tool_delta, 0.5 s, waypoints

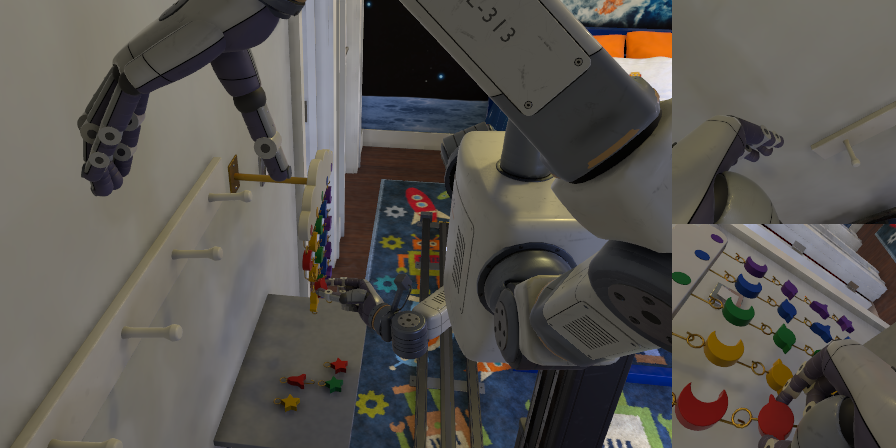R -23 808 1027, -97 -3 24, 23 20 95, 18, tips 15 23 124, 15 65 126, 7 45 63, -10 42 56, -22 42 51. L -101 199 395, 0 100 0, 100 0 -1, 96, tips 15 12 123, 21 -106 124, 4 -106 125, -13 -107 122, -28 -104 102. Base. Camera 1120, 0 53 85, 100 0 0

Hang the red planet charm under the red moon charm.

R488500515505518502485t501513497i502489497m500500500r500500501l500500500 L500500500 B500500500
